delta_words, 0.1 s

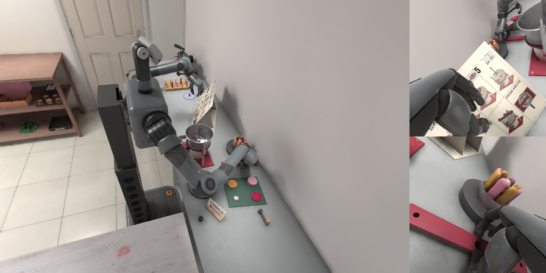R 316 1012 837, 0 100 3, 11 -3 99, 10, tips 17 29 107, 26 67 108, 6 45 63, -14 43 56. L -2 777 1275, 0 100 -1, -91 0 42, 22, tips 17 -28 123, 25 -66 125, 6 -66 124, -14 -66 121. Base. Camera 1023, 6 68 73, 100 -8 0

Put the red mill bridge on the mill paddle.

R up 13 close 10t501506497i499492497m500500501r500499500 L left 1t500500500i500500500m500499500r500500500 B500500500
